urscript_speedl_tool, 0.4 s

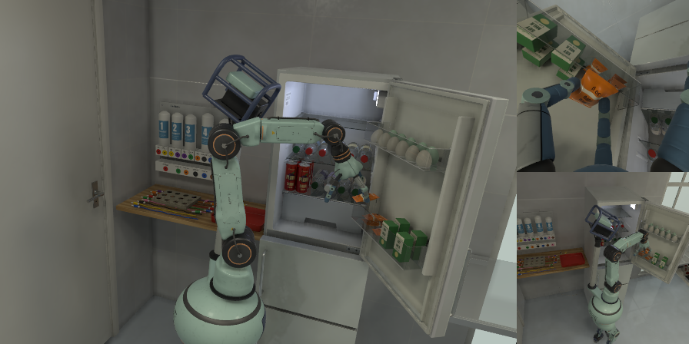R 383 458 1235, 51 86 8, -26 7 96, 96, tips 0 -45 147, 97 56 127, -7 7 147. Base. Camera 925, 2 31 95, 100 -7 0

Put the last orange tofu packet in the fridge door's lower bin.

speedl(in_tool([-0.119, -0.003, 0.089, -0.01, 0.09, -0.02]), a=5)
rq_move(88)
set_thumb([0.000, 0.000, 0.000])
set_index([0.000, 0.000, 0.000])
set_middle([0.000, 0.000, 0.000])
set_base([0.000, 0.000, 0.000])
